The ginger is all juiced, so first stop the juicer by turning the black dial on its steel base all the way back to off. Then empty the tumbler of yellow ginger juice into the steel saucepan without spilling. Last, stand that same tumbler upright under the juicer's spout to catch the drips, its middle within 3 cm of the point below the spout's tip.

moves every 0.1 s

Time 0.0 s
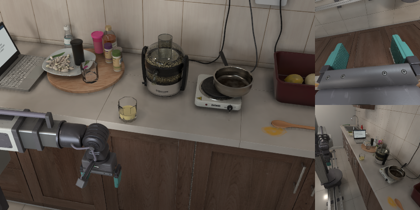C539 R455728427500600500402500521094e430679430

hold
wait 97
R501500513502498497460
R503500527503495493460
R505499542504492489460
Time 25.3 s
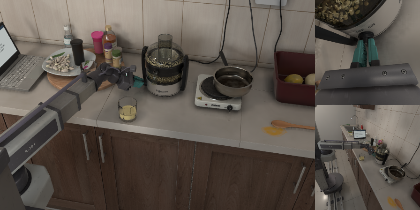C539 R482739577583550524511529405009e430714543

R501499500484500496500
R501499500483500496500
R501499500483500497500
R501499500484500497500
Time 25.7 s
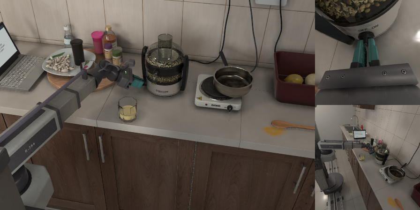C539 R482739577586550512511505401009e429714549

R501499500490500498500
hold
hold
hold
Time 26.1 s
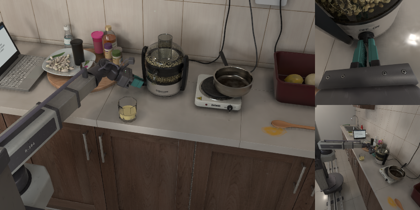C539 R482739577586550508511497401009e429714550

hold
hold
hold
hold
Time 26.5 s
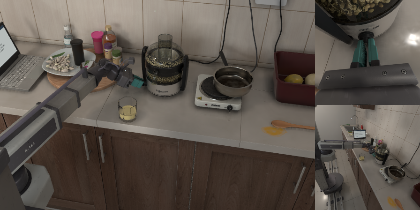C539 R482739577586550508511497401009e429714550

hold
hold
hold
hold
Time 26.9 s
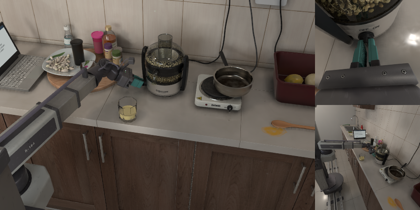C539 R482739577586550508511497401009e429714550

hold
hold
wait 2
R500499501498499499516
hold
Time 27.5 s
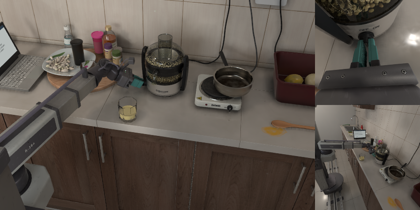C539 R482739577586550508511497401009e429714550

hold
hold
hold
hold
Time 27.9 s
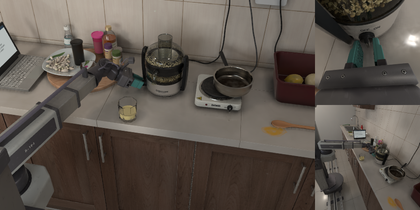C539 R482739577586550508511496401025e429714551

R495500497501498500500
R484500493504495500500
R474500483504495500540
R467499472502499500540
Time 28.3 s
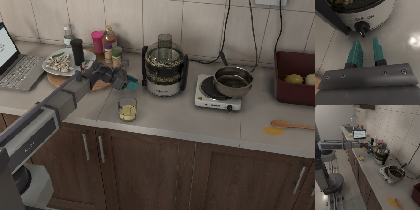C539 R475738572586549514516500401025e424714544

R464499464501504500540
R463499461500507499540
R464499460500508499540
R466498459500509499540
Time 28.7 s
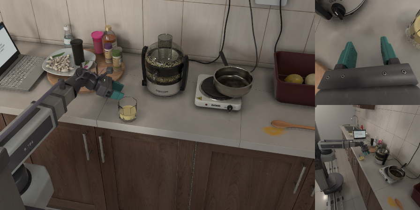C539 R459738556587548507507500400058e409714531

R472498455500509499540
R479498452500510499500
R491499449500510499500
R503499448499509499500
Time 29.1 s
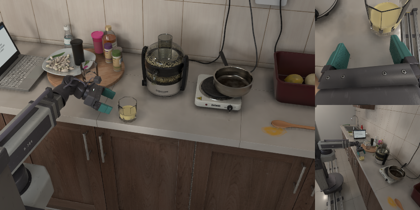C539 R452737536588547495495501400094e400714517

R508499459499507500500
R505500479
hold
R500500500
hold
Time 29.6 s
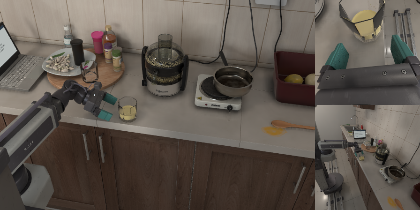C539 R454737528588547491490500401094e401714509

R503500500
R515500499
R527500498
R530500498
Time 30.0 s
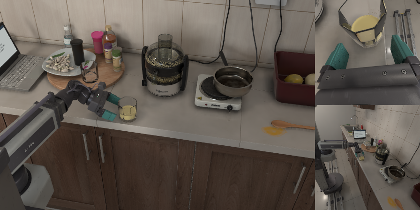C539 R460737527588547491490500401094e406714509

R527499498
R522499498
R518499498
R510499499
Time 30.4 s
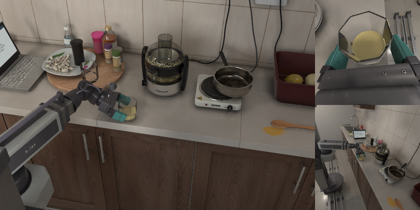C539 R470737526588547491490500401094e414714509

hold
hold
R500500500500500500460
R500500500500500500460
R500500500500500500460
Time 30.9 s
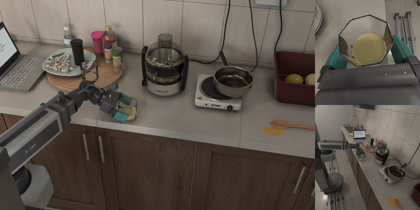C539 R470737526588547491490500401094e415714509

hold
R500500500500500500460
R500500500500500500460
R500500500500500500490
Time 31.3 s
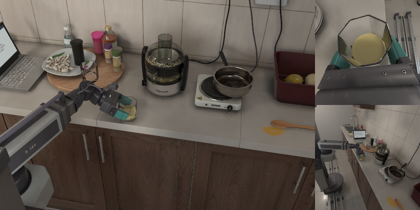C539 R470737526588547491490500401078e415714509

R500500500500500500490
R500500500500500500490
hold
hold
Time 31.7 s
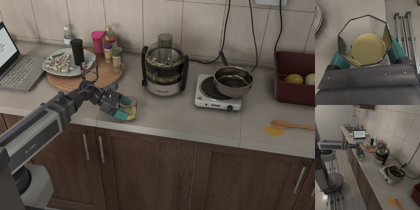C539 R470737526588547491490500401078e415714509

hold
hold
hold
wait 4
R500498500
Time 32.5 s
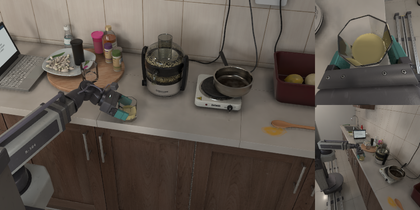C539 R470737526588547491490500401078e415714509

R500494500e500494500
R500487500e500487500
R500480500e500481500
R500473500e499477500
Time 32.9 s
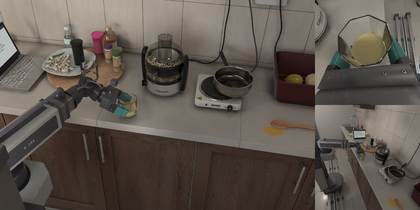C539 R470731526588547491490500401078e415710509

R499469500e498477500
R499470500e498477499
R500471500e499477499
R500473500e500477500
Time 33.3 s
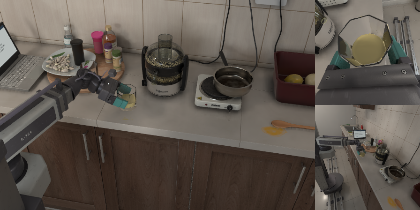C539 R470720526589545491490500401078e414700509

R500473500e500477500
R500473499e499477500
R500473499e499477499
R499474500e499477500
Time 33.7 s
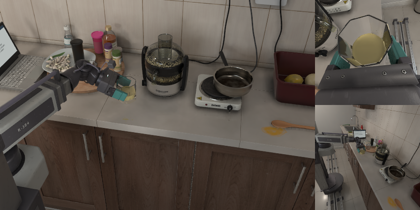C539 R470710526589545491490500401078e414689509

R499474500e499477500
R500474500e500477500
R500477500e501477500
R500482500e501480500
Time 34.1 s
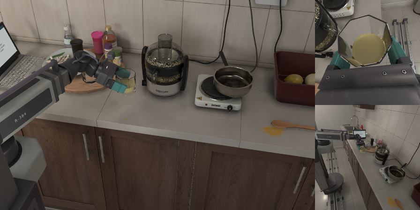C539 R470701526588546491490500401078e414680509

R500490500
hold
hold
hold
